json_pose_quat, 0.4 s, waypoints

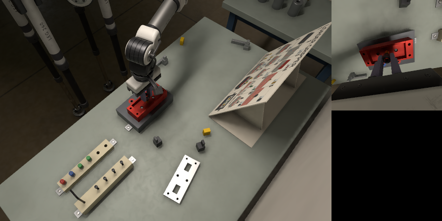R 635 -88 101, -1 1 -100, -1 -100 -1, 20. Base. Camera 1019 -389 823, -35 36 -87, 74 67 -2
{"arm": {"position": [0.635, -0.088, 0.101], "rotation": [0.004, -1.000, 0.003, 0.006], "gripper": 0.020}, "base": [0.000, 0.000, 0.000]}

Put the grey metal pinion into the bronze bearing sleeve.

{"arm": {"position": [0.635, -0.087, 0.090], "rotation": [0.000, -1.000, 0.002, 0.001], "gripper": 0.000}}
